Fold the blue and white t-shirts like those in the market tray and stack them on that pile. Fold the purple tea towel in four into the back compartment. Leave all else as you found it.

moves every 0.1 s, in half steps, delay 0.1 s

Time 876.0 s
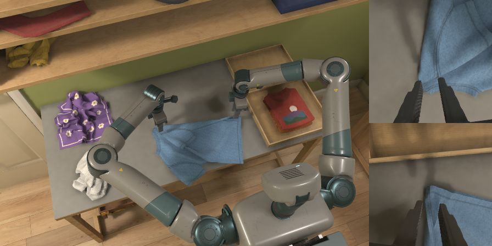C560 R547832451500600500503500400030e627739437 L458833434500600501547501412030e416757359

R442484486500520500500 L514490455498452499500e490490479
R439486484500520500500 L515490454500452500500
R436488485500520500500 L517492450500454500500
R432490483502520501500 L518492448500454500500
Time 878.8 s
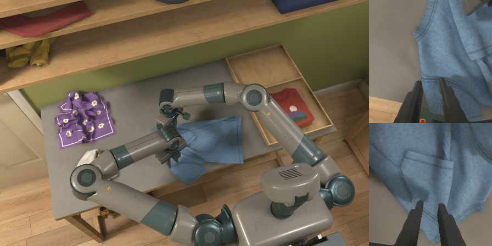C560 R472836430501600500437500423027e554749417 L474837390500600500578500563030e408752340

hold
hold
R497500501 L503504499
R489506503 L505510498
R481514506 L507518499
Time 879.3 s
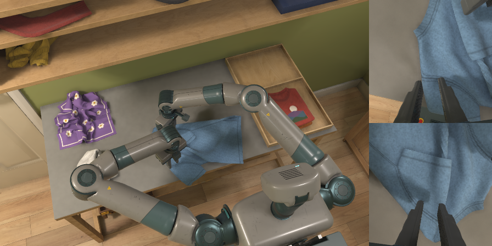C560 R471836430500600500437500423027e553750416 L474837390500600500577500564030e408752340

R477522506 L509526500
R482526504 L507530499
R488528501 L507530499
R496524500e490536502 L504524497
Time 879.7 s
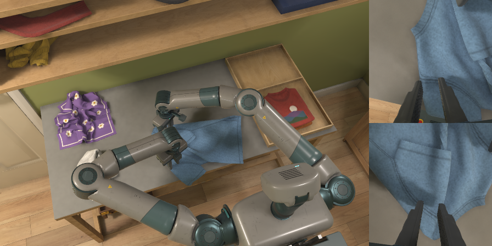C560 R468840431500600500437500423027e549755415 L475841390500600500577500564030e408755342

R498520499e494534503 L504518497
R501512498 L503510499
hold
R503498499500500500497
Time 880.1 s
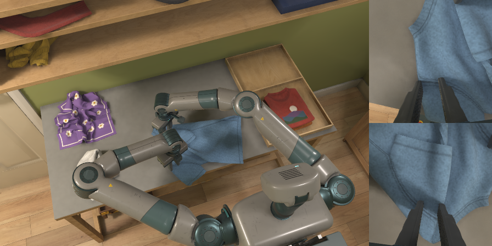C560 R467843431500600500437500423027e549758415 L475845390500600500577500564030e408756343

R504498497500500500496
hold
R503498499500500500503
hold
